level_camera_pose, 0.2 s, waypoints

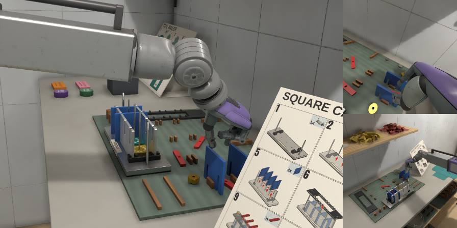R 118 306 746, -10 96 28, 94 0 34, 6, tips 15 30 122, 16 65 122, 6 37 86, -8 31 78, -18 32 70. Base. Camera 1229, 1 32 95, 100 -4 0
R530577436490596528594500534006t500500500i500500500m500500500r500500500l500500500 B500500500

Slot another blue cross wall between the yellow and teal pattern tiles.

R529579437490596528594500534006i500501500
